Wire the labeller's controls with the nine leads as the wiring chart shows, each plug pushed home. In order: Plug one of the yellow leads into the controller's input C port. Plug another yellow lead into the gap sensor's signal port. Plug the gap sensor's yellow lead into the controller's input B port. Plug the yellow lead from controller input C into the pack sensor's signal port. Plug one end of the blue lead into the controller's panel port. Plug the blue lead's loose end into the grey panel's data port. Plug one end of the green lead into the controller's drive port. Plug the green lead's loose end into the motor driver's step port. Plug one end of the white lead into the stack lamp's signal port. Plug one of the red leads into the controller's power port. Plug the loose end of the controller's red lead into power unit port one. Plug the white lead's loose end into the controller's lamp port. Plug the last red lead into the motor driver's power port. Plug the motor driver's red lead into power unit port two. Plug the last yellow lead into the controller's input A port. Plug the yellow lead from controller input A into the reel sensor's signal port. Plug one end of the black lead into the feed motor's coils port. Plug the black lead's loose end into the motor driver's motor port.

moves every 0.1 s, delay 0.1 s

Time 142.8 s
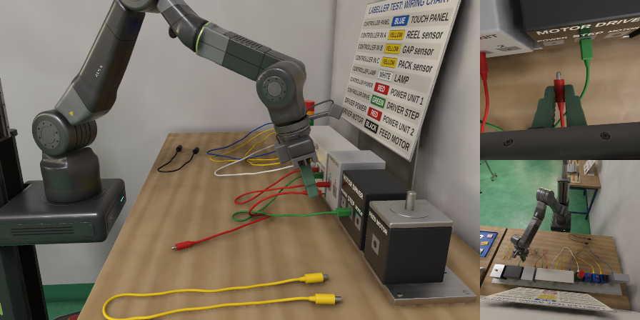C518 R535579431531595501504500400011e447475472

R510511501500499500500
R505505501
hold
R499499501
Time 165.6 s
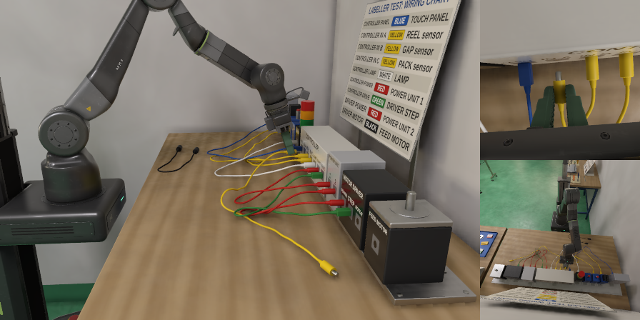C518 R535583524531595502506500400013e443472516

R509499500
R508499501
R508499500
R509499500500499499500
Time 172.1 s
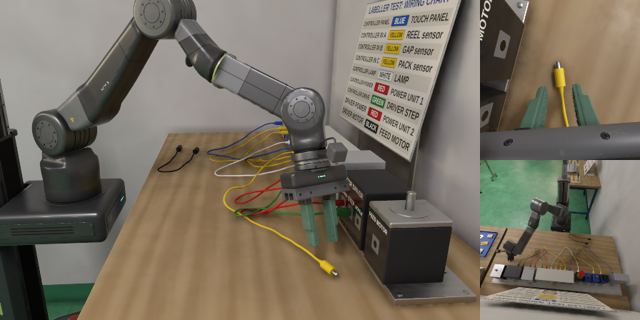C518 R533588396514594469409500459030e458489461

R502522493500497499500
R502517495
R501510497
R500504499
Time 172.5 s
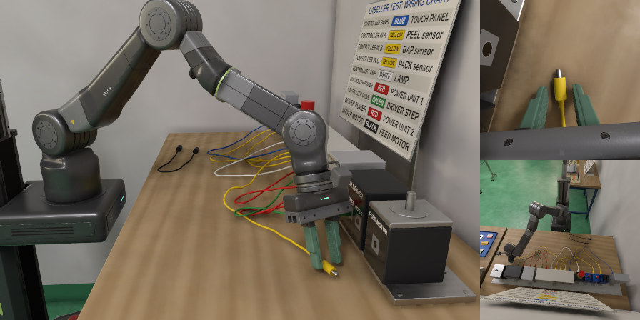C518 R534596394515594470410500456030e461494458

hold
hold
R499498501499500500470
hold
R499499501500500500500
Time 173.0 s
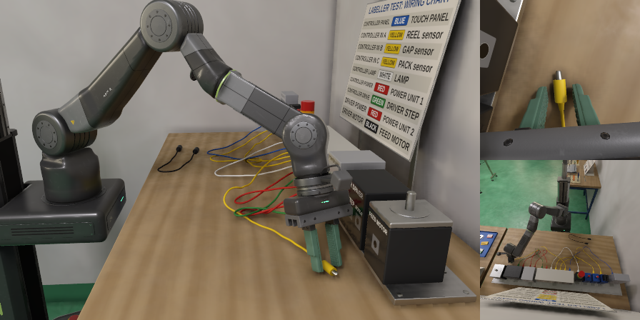C518 R535597393515594469410500456030e461495458

hold
hold
hold
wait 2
R499495501
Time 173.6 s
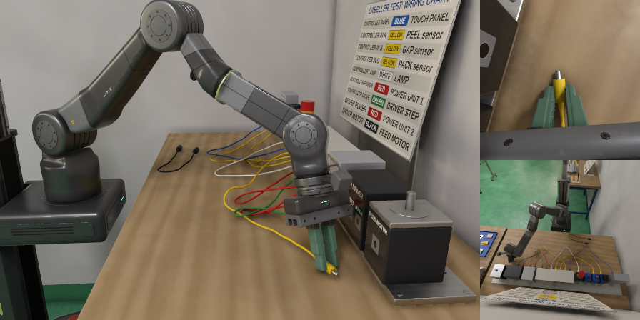C518 R535597393515594469410500456013e461495458

R498489501
R495479503500499500500
R490470506500497500500
R482460511500495500500
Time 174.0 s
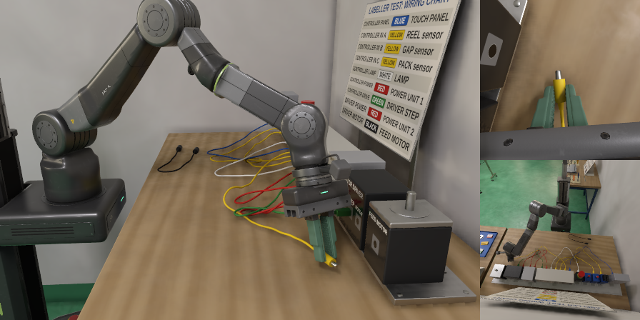C518 R534593394515594469410500455013e460492459

R475453515500494500500
R468452519500492500500
R462456523500491501500
R457467528500490501500
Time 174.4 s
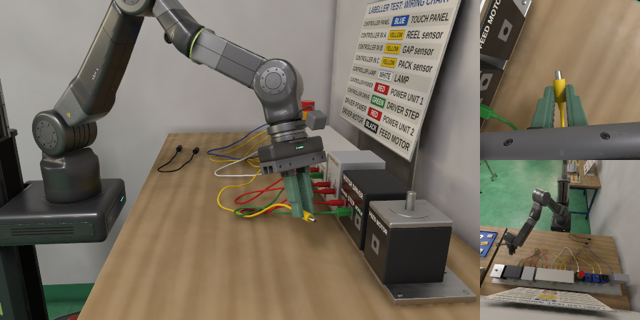C518 R522573400519594471416500446013e447477465

R453477532501490501500
R448488535501491501500
R446495537500491500500
R445499538500490500500
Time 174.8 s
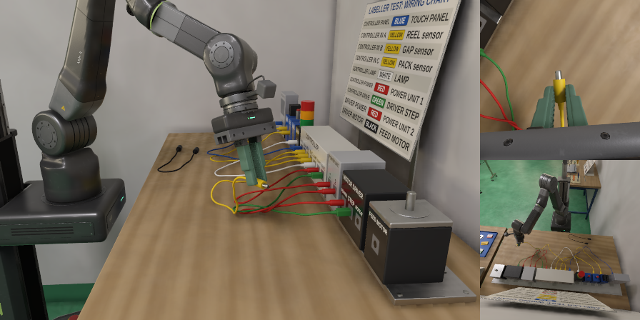C518 R502564413522594474424500435013e428462474

R445500539501490501500
R448500540501491501500
R455500543500491501500
R470500547500490501500
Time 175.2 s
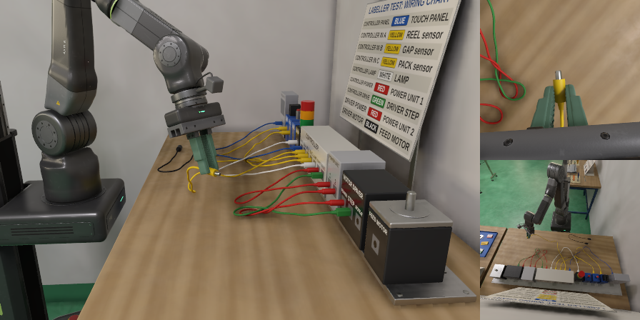C518 R479565429526594478434500425013e407454484

R487500551501490500500
R505500556501491500500
R518500561501491501500
R525500563501490501500
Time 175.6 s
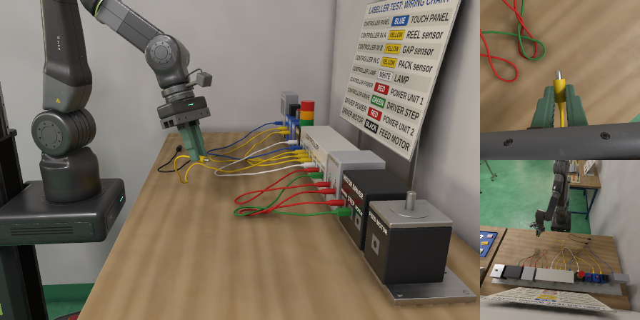C518 R475565452528594481445500416013e395451492

R527500563501490500500
R528500564501490499500
R528500564501490500500
R528500564501490500500
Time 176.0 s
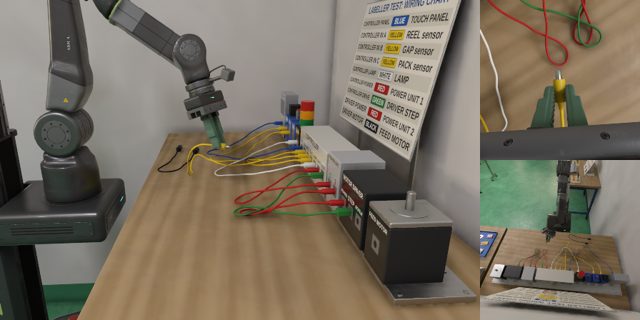C518 R486565478530594485458499409013e397451496

R528500564501490500500
R528500564501490500500
R528500564501490500500
R527500564501490500500
